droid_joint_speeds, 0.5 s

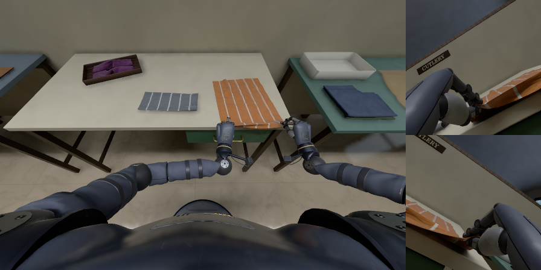R joints 27 75 -78 98 -85 -56 161, 525 -400 876, 84 13 -52, 52 1 85, 0, tips 14 43 125, 26 47 125, 6 51 126, -10 43 56, -22 42 51. L joints 33 3 -86 85 -64 -74 100, 520 -129 877, 84 -17 -52, -52 2 -85, 0, tips 13 -37 124, 23 -48 125, 7 -50 125, -10 -42 56, -22 -42 51. Torso joints 704. Base. Head 0 57. Camera 120 -1 1402, 54 0 -84, 0 -100 0

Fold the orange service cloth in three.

[0.08, 0.14, 0.05, 0.14, 0.15, 0.33, -0.02, 1.00, 0.000, 0.000, 0.000, 0.000, 0.000, 0.000, 0.000, 0.000, 0.000, 0.000, 0.000, 0.000, 0.000, 0.000, 0.000, 0.02, 0.01, 0.13, 0.17, 0.31, 0.03, -0.26, 1.00, 0.000, 0.000, 0.000, 0.000, 0.000, 0.000, 0.000, 0.000, 0.000, 0.000, 0.000, 0.000, 0.000, 0.000, 0.000, 0.000, 0.000, 0.000, 0.000, 0.00, 0.00]
